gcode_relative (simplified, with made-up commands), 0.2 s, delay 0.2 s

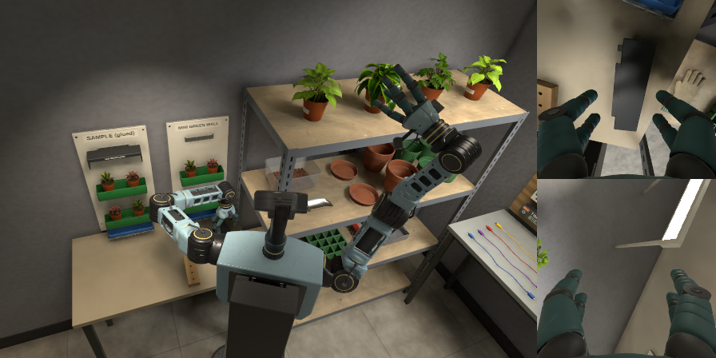R 168 -194 1058, 53 78 33, -65 13 75, 112, tips 19 -66 131, 19 66 131, -19 66 131, -19 -66 131. L 464 248 117, -1 -1 -100, 74 -67 -1, 75, tips 19 46 131, 19 -46 131, -19 -46 131, -19 46 131. Base. Camera -650 2 1421, 75 5 -66, 16 -98 11

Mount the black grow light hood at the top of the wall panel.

T2 G91 G1 X0.0 Y0.0 Z0.0 A0.0 B0.0 C0.0 S75.8
